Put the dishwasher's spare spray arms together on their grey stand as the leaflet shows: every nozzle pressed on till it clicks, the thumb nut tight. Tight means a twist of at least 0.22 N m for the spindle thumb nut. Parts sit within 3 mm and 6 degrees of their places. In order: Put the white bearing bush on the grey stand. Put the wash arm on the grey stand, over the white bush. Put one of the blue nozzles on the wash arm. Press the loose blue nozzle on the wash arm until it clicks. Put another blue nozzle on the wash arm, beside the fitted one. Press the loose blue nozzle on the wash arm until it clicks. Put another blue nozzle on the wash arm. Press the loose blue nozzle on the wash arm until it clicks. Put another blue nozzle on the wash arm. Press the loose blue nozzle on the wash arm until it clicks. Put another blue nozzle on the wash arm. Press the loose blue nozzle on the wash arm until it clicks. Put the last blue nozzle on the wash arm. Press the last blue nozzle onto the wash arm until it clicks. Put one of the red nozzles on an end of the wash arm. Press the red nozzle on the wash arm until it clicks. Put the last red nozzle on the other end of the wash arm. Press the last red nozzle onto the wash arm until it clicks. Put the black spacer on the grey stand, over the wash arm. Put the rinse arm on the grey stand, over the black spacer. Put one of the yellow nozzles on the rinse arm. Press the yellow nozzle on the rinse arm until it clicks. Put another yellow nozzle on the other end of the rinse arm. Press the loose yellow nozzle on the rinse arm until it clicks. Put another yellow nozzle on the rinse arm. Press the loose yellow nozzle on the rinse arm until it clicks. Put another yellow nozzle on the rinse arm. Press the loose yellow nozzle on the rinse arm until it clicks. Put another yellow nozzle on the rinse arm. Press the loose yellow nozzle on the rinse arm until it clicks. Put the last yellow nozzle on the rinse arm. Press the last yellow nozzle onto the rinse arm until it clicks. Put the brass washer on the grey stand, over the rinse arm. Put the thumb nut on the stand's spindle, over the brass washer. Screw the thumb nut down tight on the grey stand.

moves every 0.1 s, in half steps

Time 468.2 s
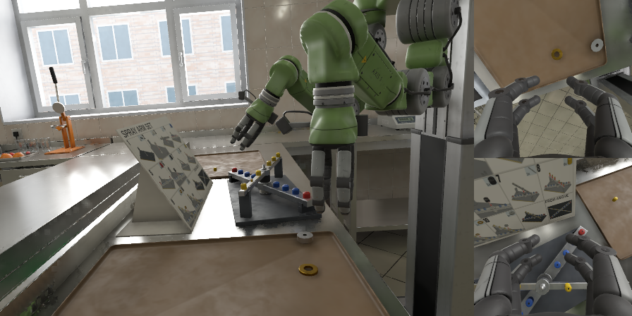C511 R505538499444580521535500594040t518472646i518528647m482527647r482473646e596522527 L542545370500600500539500592041t519528646i518471646m482471646r482529646e594506422

R464522598
R464524598
R464526598500502502500
R464530598
R463534596
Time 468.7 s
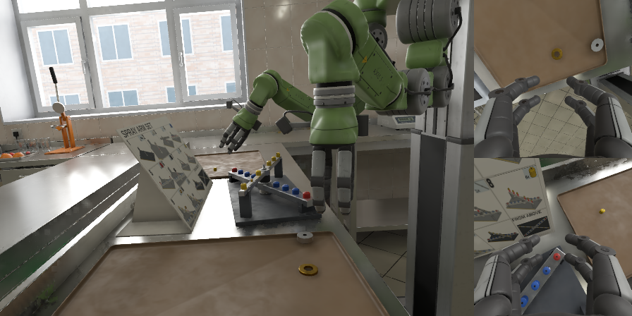C511 R495546526444580521535500593039t518473646i518527647m482527647r482473646e596527537 L542545370500600500539500592041t519528646i518471646m482471646r482529646e594506422

R463534594
R465534594
R465534594
R465536594
R465538594
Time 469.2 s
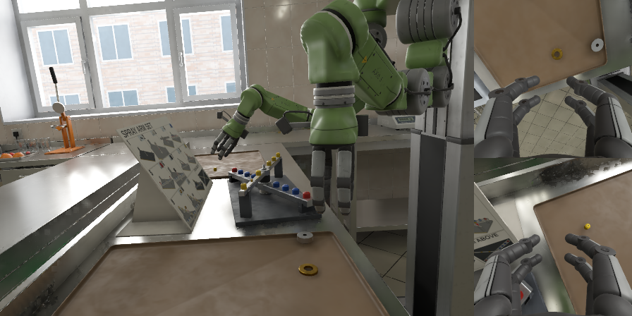C511 R484556551444580521536500593039t518473646i518527647m482527647r482473646e593530546 L542545370500600500539500592041t519528646i518471646m482471646r482529646e594506422

R465540594
R465538592
R469536588
R473534584
R478528571
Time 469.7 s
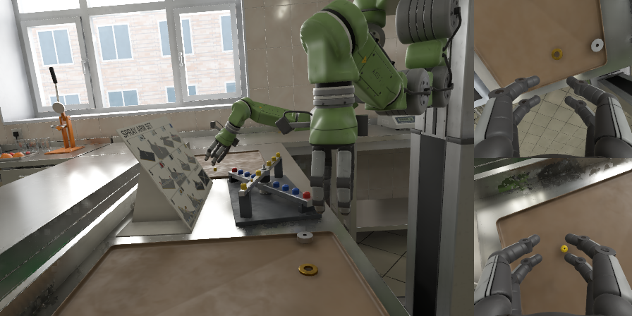C511 R475567575444580521536500593039t518473646i518527647m482527647r482473646e587530553 L542545370500600500539500592041t519528646i518471646m482471646r482529646e594506422

R485520553
R494510528
hold
hold
hold
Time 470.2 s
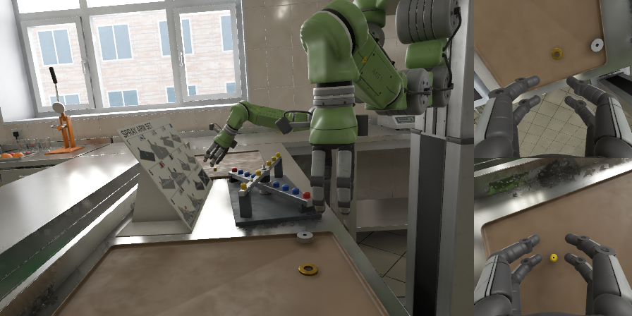C511 R474569580443580521536500593039t518473646i518527647m482527647r482473646e585529556 L542545370500600500539500592041t519528646i518471646m482471646r482529646e594506422

hold
hold
R500498500
hold
hold
hold
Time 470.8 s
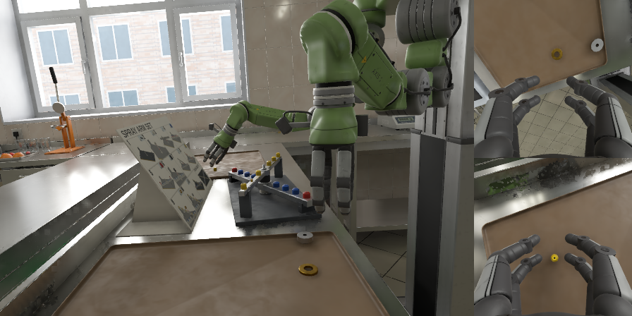C511 R473569580443580521536500593039t518473646i518527647m482527647r482473646e585529556 L542545370500600500539500592041t519528646i518471646m482471646r482529646e594506422

R502510502t500504500i500495500m500495500r500505500
R504520504
R504522504t500504500i500495500m500495500
R502518502t500504500i500495500m500495500r500505500
R502514502t500504500i500495500m500495500r500505500
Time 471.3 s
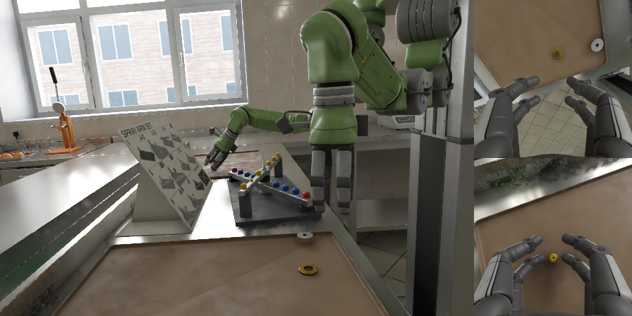C511 R474573580443580521536500593027t518478646i518521647m482521647r482479646e585530556 L542545370500600500539500592041t519528646i518471646m482471646r482529646e594506422

R502508502t500504500i500495500m500495500
Rt500504500i500495500m500495500r500505500
Rt500504500i500495500m500495500r500505500
Rt500504500i500495500m500495500r500505500
Rt500504500i500495500m500495500r500505500
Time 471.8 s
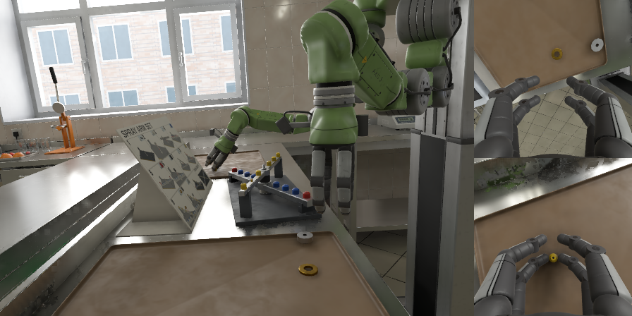C511 R474574581443580522536500593014t518484646i518514647m482515647r482485647e586530556 L542545370500600500539500592041t519528646i518471646m482471646r482529646e594506422

Rt500504500i500495500m500495500r500505500
Rt500504501i500495500m500499500r500500499
R502502500t500504500i500495499r500500499
Rt500505500i500494500
Rt500505500i500495500
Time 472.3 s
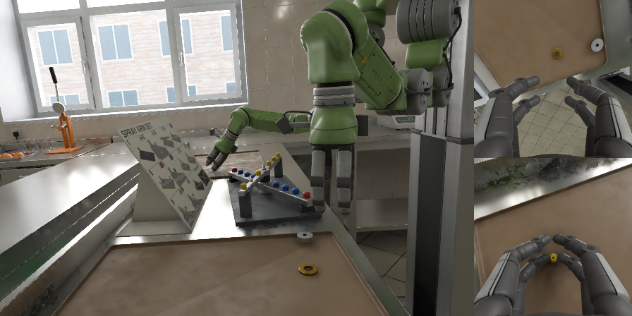C511 R474574580443580522536500593000t518491646i518507647m482515647r482485646e586530556 L542545370500600500539500592041t519528646i518471646m482471646r482529646e594506422

Rt500505500r500500501
R502498500t500503500i500499499m500498499r500501500
R506476494t500503498i500494497m500493497r500506498
R511448483i500494497r500506498
R520432463m500494498r500505498
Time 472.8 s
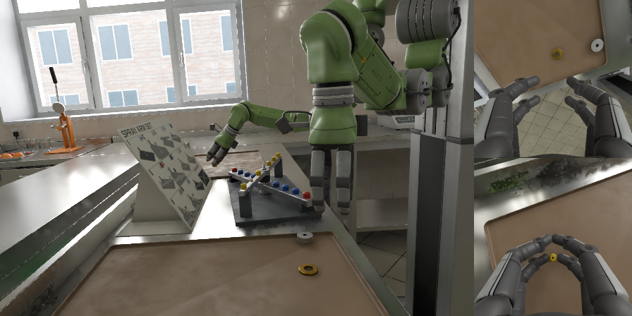C511 R475567578443580521535500593000t518493646i518505646m482513646r482486647e586530555 L542545370500600500539500592041t519528646i518471646m482471646r482529646e594506422

R531432440500498500500
R534438422500496500500
R535446412500496500500
R535454406500496498500
R533462404500494498500
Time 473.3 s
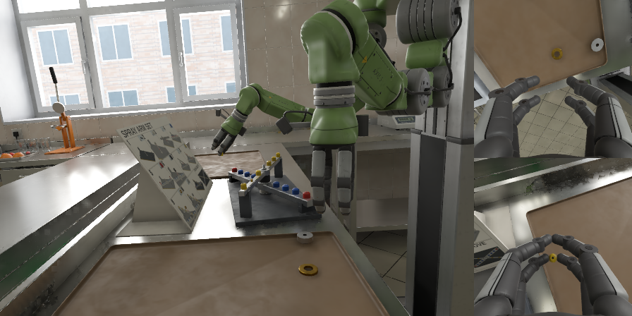C511 R484552554442579520532500595000t518492646i518505646m482513646r482486646e592529548 L542545370500600500539500592041t519528646i518471646m482471646r482529646e594506422

R532468402500494500500
R534474400500494500500
R534476398500492498500
R532482398498492498500
R532484398498492500500
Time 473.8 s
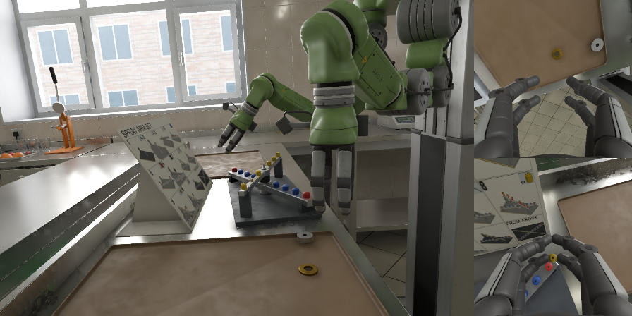C511 R493546526441579516526500597000t518492646i518505646m482513646r482486646e596528541 L542545370500600500539500592041t519528646i518471646m482471646r482529646e594506422

R532488398500492500500
R530490398500492500500
R532490396498492500500
R532494398498492500500
R532496398500492498500t500502499i500496498
